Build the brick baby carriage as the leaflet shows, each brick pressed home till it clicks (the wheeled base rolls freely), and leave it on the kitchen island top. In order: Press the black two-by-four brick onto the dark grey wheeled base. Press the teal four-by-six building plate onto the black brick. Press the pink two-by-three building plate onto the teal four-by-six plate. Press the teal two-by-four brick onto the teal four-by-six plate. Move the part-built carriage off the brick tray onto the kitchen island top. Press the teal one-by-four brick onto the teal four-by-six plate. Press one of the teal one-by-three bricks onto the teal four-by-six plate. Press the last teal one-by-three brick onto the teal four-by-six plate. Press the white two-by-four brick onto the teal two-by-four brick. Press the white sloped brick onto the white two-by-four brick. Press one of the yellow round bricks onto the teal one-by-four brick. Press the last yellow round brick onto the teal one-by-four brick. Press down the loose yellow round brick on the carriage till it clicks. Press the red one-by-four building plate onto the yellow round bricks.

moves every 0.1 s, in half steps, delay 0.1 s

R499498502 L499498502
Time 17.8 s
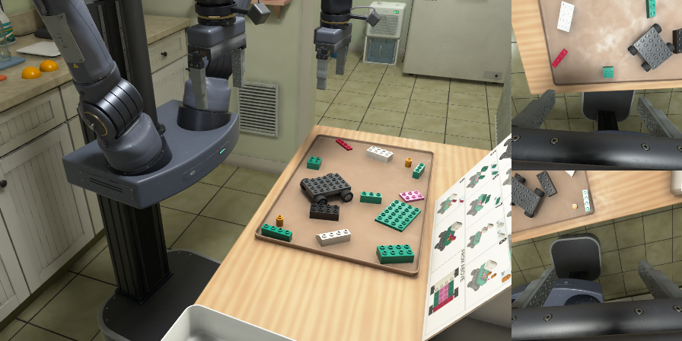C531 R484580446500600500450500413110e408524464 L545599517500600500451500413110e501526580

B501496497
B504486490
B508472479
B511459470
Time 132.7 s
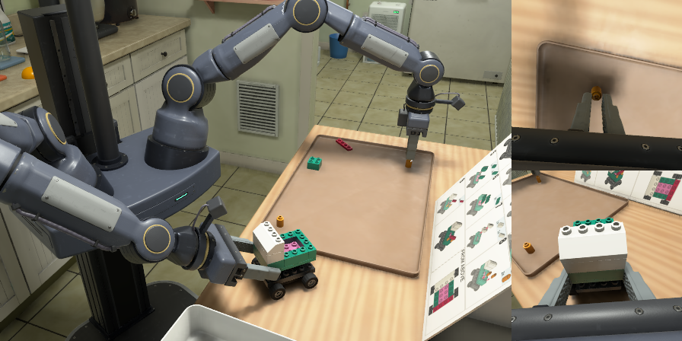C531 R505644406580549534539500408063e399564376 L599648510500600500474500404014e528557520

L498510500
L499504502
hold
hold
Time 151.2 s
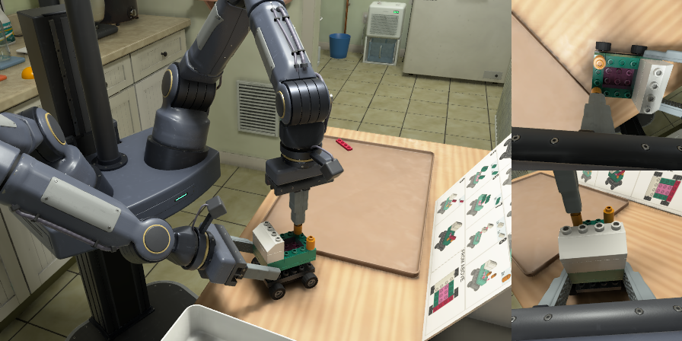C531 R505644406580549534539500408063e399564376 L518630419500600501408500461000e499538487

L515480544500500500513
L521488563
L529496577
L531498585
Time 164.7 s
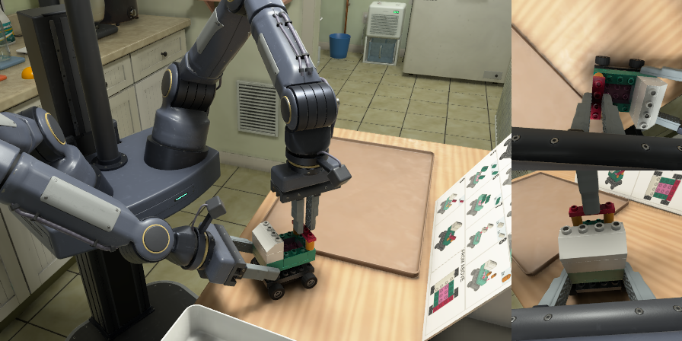C531 R504644406580549534539500408063e399564376 L521631413501600500408501461013e499541483

hold
L499500502
L499492502
R498502500 L499486502
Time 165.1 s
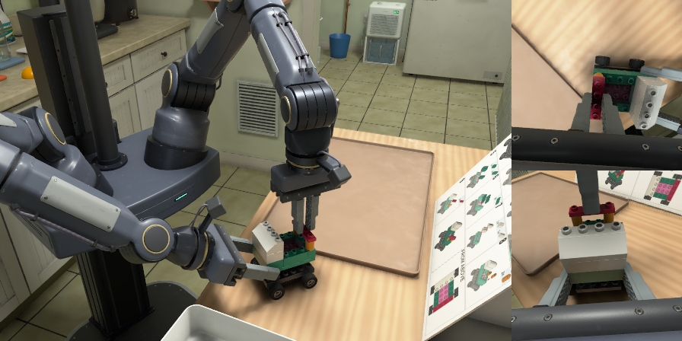C531 R504644406580549534539500408063e399564376 L521631413501600500408501461013e499541483

R498500500499500502529 L499480502
L503462505
L513442509
R496496499 L529430520
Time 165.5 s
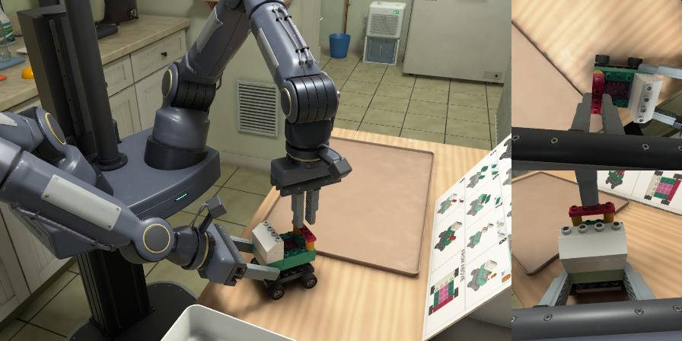C531 R504643406580550534540500408063e399563376 L521626414501600500408501461013e498540484

R489488498 L546434530
R476474493500500500500 L565446542
R462464486 L573468548
R451456483e466440537 L578486549
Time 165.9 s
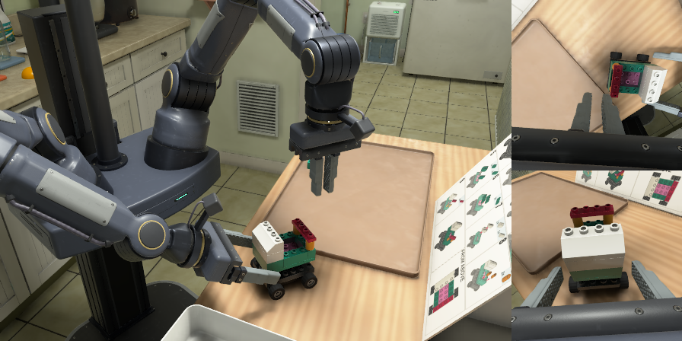C531 R502641405580550534539500408092e397559378 L530613419501600500408501461013e500537490

R446448480e464436546 L578494549
R446448480e462442546 L564498542
R447450478e462450546 L551498533500500500500
R450454481 L529500520
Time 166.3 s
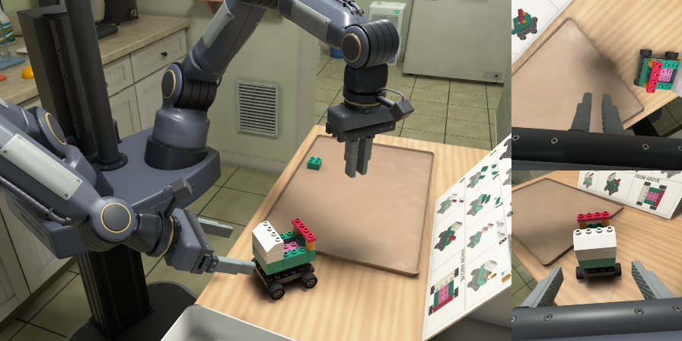C531 R491631401580550534539500408092e389546387 L546611429501600500408500461013e505538495

R457458484 L514500509
R469470491 L503500505
R483484496
R494494499
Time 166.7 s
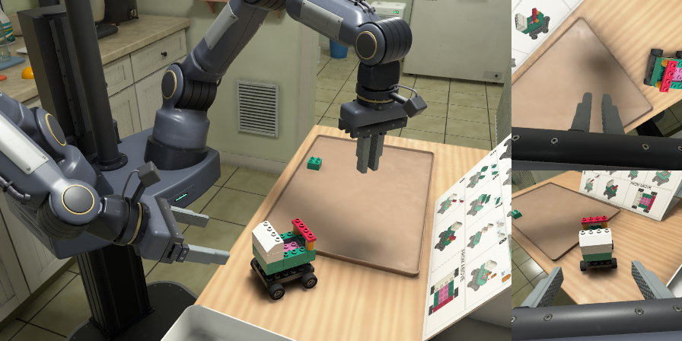C531 R482622397580550534539500408092e382539395 L550611432500600500408500461013e506539496

hold
L498498500
hold
hold
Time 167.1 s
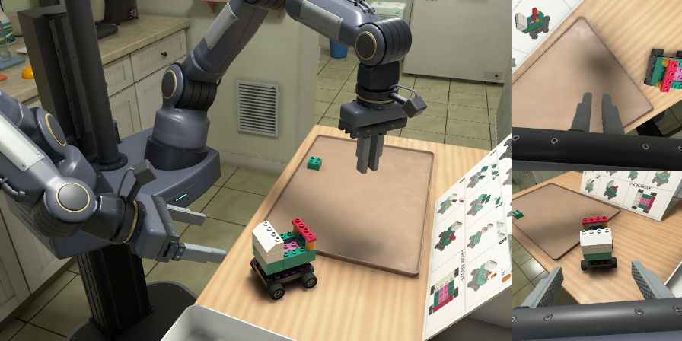C531 R482622397580550534539500408092e381538396 L550611432501600500408500461013e506539496

hold
hold
hold
hold
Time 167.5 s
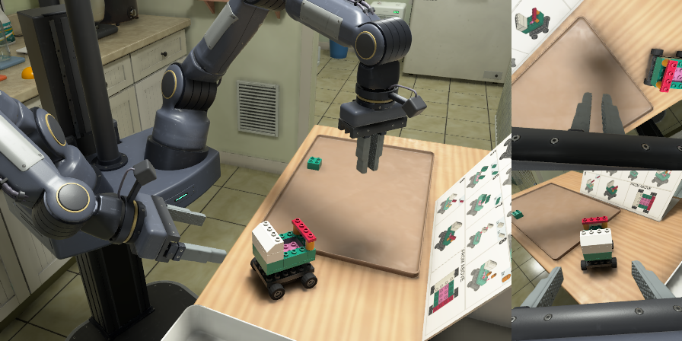C531 R482622397580550534539500408092e381538396 L550611432501600500408500461013e506539496

hold
hold
hold
hold
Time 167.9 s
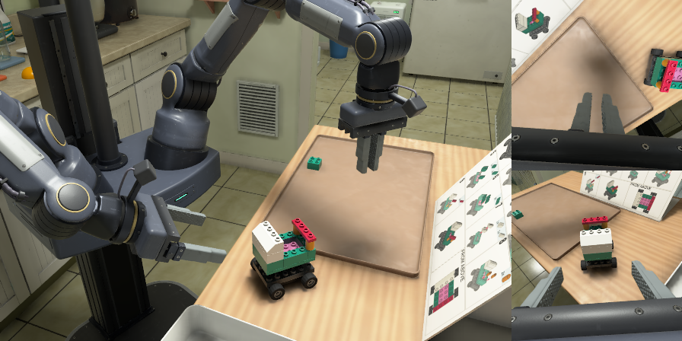C531 R482622397580550534539500408092e381538396 L550611432501600500408500461013e506539496

done
